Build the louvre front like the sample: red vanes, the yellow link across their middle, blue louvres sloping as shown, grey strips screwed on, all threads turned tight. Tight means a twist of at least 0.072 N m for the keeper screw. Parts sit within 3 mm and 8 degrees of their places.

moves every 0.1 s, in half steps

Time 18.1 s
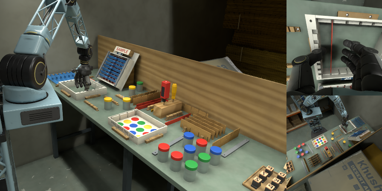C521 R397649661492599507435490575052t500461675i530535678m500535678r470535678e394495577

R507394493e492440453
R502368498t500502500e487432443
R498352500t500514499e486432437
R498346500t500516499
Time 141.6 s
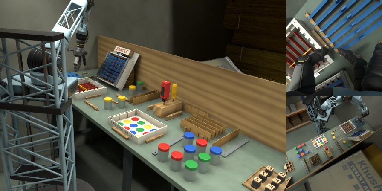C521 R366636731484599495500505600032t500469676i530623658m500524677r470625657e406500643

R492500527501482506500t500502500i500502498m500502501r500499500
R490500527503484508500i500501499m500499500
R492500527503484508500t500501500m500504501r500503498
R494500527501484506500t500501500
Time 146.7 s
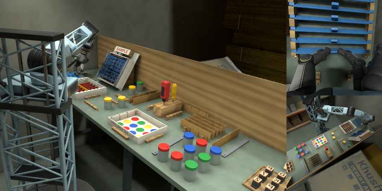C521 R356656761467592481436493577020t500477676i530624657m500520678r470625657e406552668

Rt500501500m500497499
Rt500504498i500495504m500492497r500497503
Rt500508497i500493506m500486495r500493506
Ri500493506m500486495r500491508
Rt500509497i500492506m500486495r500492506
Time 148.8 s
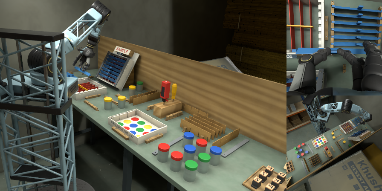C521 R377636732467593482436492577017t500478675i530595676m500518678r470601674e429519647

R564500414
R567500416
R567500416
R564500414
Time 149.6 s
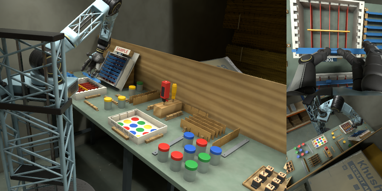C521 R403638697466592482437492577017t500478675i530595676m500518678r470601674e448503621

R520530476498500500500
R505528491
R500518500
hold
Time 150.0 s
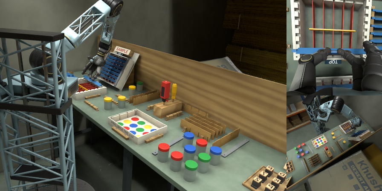C521 R405642695466592481437493577017t500478675i530595676m500518678r470601674e450505621

hold
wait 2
R500504502502498502500
R500508504503498506500
R500514502
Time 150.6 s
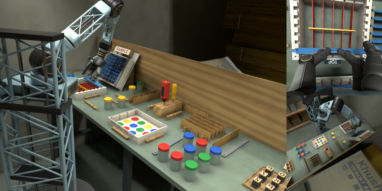C521 R405643696465592481436491576017t500478675i530595676m500518678r470601674e452506621

R500516500
R500512498
R502504496
R502504498498500496500
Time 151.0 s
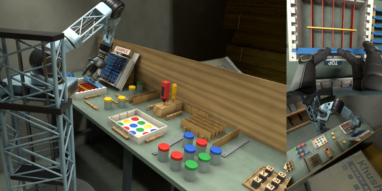C521 R405646696464592481436491576017t500478675i530595676m500518678r470601674e453508622

R500506500495500494500
R496508502
R498508502498500498500
R500504500498500498500
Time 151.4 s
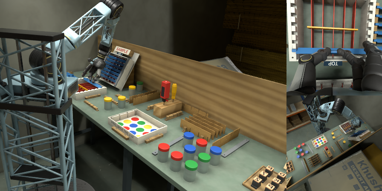C521 R405647696467592479436494577017t500478675i530595676m500518678r470601674e451508624

hold
hold
hold
hold
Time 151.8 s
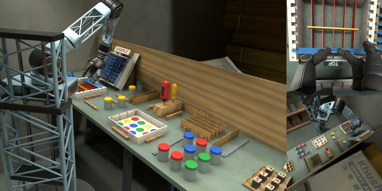C521 R405647696467592479436495577017t500478675i530595676m500518678r470601674e450508625

hold
R500500500t500505499m500493498r500504498
Rt500499500m500499500r500501500
Rm500501500
hold
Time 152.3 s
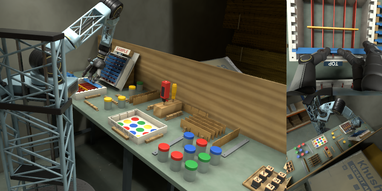C521 R405647696467592479436495577020t500476676i530595676m500519678r470602674e450508625

Rt500499500m500501500
Ri500502499m500501500r500503498
Rt500495500i500505497m500505500r500506497
Rt500496500
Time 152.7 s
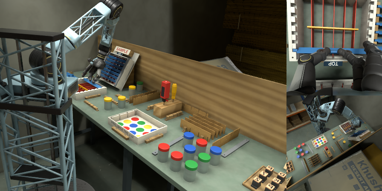C521 R405647696467592479436495577023t500475676i530597675m500521678r470601675e450508625

Rt500497500i500511494r500510493
Ri500515491r500512492
Ri500516490r500513490
Ri500514490r500512491
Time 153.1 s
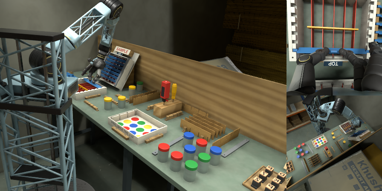C521 R405647696467592479436495577030t500472676i530612667m500525678r470615665e450508625

R500492500i500511491r500506495
R500480500i500508494
R496462502i500505496r500505495
R491444509r500505496
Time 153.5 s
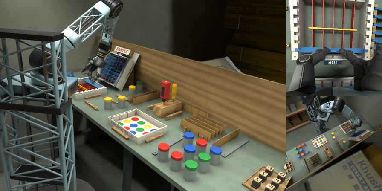C521 R404643696467592479436495577030t500472676i530625657m500525678r470621661e449506623

R474446526
R451468553500500500500i500503497
R432488572
R427498579
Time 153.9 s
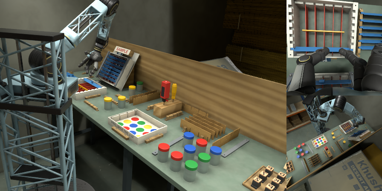C521 R395636706467592479436495577030t500472676i530622660m500525678r470625657e443505628

R427500579502502500500
R427500577e461538556
R427500577
R429500579
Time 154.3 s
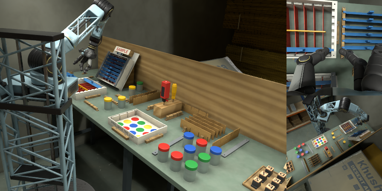C521 R380635723467592479436495577030t500472676i530622659m500525678r470625657e434514641

R427500577504500502500
R427500577
R429500577
R429502579502502500500
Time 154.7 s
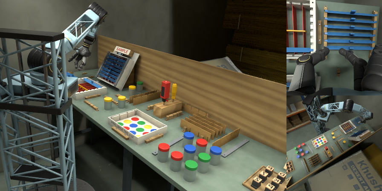C521 R364635739467592480436494577030t500472676i530622659m500525678r470625657e421523653

R431508575
R434520570
R451540553
R474560528
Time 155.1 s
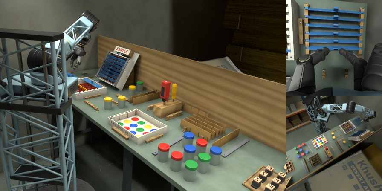C521 R351640754467592480437494577030t500472676i530622659m500525678r470625657e407537663

R495560509
R502544500
R502526498
hold
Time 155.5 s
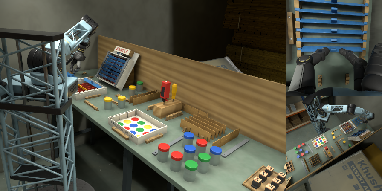C521 R350650755467592481437493577030t500472676i530622659m500525678r470625657e406543666

hold
R500498500
hold
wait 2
R498510498502498500500e506508501
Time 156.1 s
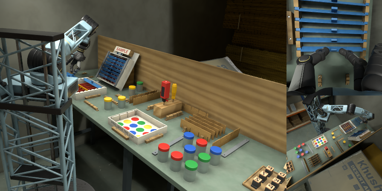C521 R350650755467592481437493577030t500472676i530622659m500525678r470625657e406543665

R494522497
R496528496
R498524498
R500516500
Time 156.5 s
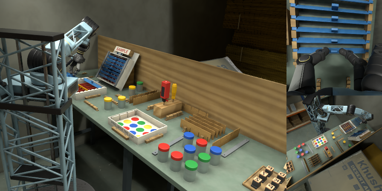C521 R349655754467593481436493577030t500472676i530622659m500525678r470625657e407545666

hold
hold
hold
Rt500504500i500502498m500496500
Rt500505500m500495500
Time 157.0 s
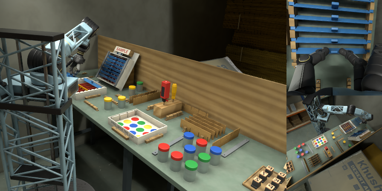C521 R349656755467593481436493577029t500472676i530622659m500525678r470625657e407546666

Rt500505500m500495500
Rt500505500m500495500
Rt500501500m500499500
Rt500503499i500502498m500495498r500498502
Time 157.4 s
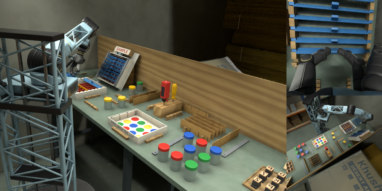C521 R349656755467593481436493577020t500477676i530621660m500520678r470625657e407546666

Rt500503498i500498502m500494497r500494505
Ri500495504r500493506
Rt500504499i500495504m500493498r500493506
Ri500495504r500492506
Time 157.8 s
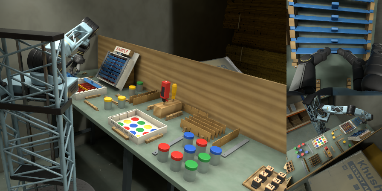C521 R349656755467593481436493577018t500477675i530616664m500519677r470618663e407546666

Ri500495504
hold
Ri500498501m500494498r500495503
R500492500r500495503
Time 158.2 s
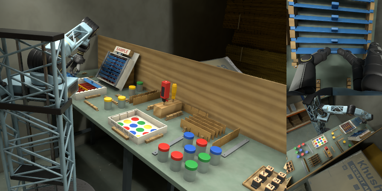C521 R349656755467593481436493577018t500478676i530611668m500519678r470610668e407546666

R500478500
R500458498i500503498r500495503
R502440498
R511426489
